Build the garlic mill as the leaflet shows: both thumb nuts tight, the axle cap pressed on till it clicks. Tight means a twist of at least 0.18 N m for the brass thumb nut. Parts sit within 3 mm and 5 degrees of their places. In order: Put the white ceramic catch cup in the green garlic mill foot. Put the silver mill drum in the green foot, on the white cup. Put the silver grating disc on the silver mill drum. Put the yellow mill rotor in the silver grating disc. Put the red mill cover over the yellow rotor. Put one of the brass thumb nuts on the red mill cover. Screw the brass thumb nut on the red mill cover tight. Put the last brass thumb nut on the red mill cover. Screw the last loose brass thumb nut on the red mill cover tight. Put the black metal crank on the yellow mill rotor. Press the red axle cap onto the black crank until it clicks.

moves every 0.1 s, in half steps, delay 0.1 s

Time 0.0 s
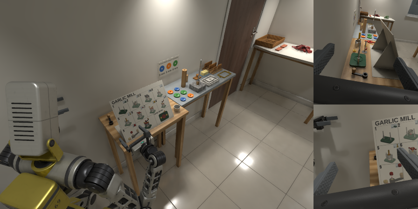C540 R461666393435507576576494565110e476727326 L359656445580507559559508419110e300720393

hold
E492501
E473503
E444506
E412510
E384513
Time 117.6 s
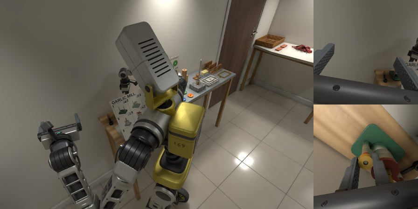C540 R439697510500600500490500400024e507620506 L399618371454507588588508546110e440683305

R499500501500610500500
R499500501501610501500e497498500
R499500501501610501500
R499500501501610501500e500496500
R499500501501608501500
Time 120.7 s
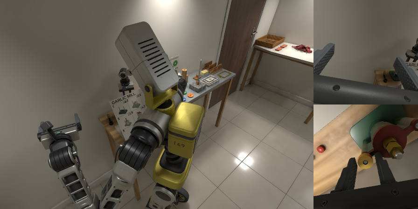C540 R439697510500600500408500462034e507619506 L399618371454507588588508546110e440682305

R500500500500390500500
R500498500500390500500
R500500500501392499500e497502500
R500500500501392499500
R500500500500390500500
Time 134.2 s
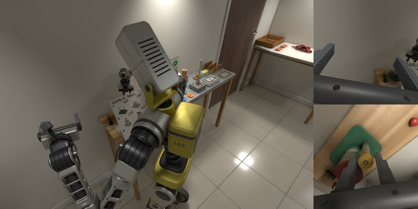C540 R439698510500600500599500512034e508622506 L399618371454507588588508546110e441682305

R500500500
R501500501500500500494
hold
R500500500
R500500500500500500494
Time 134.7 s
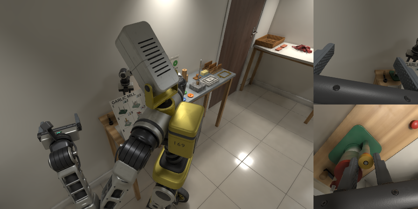C540 R439698510500600500599500512028e508622506 L399618371454507588588508546110e441682305

hold
hold
R500500500500524500500e499492499
R500500500500564500494
R499500499500590500500
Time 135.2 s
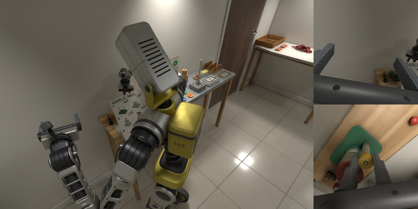C540 R439698510500600500599500490026e508621506 L399618371454507588588508546110e440683305

R499500499500598500500
R499500499500600500500e499492499
R499500499500600500500
R499500499500598500500
R499500499500598500500
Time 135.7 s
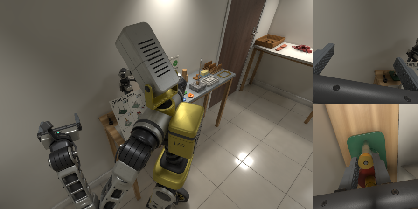C540 R439698510500600500551500414026e507621506 L399618371454507588588508546110e440683305

R497500500500600500500e499494499
R497500500501600501500
R497500500501600501500
R499500501500600503500e500494500
R499500501500600503500
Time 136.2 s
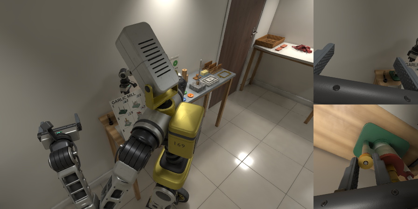C540 R439698510500600500460500409026e507620506 L399618371454507588588508546110e440683305

R499500501500600500500
R499500501500600500500
R499500501500600500500e499494499
R500500500500600500500
R500500500500600500500
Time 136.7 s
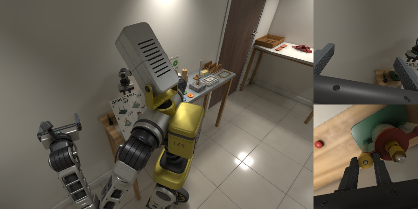C540 R439698510500600500405500470026e507619506 L399618371454507588588508546110e440683305

R499500499500578500500
R499500499500538500500
hold
hold
R500500500501528501494
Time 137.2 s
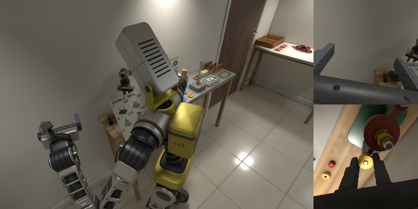C540 R439698510500600500401500513025e507619506 L399618371454507588588508546110e440683305

R500500500501552501500e500494500
R499500501500538500500
R499500501500514500504
hold
hold
